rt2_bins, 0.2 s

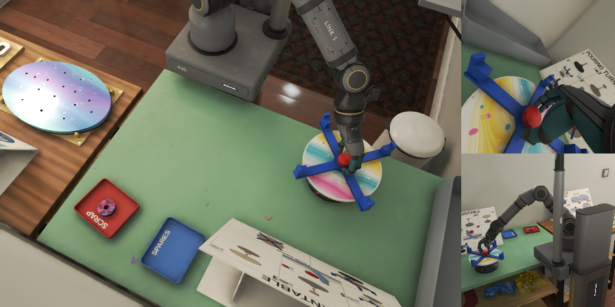R 279 475 111, 0 0 -100, 81 58 0, 42, tips 12 11 104, 18 66 105, 3 65 105. Base. Camera 759 361 851, -44 -18 -88, -42 91 3

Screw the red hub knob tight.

0 127 127 127 128 129 201 118 128 129 128 128 128 128 128 128 128 128 128 128
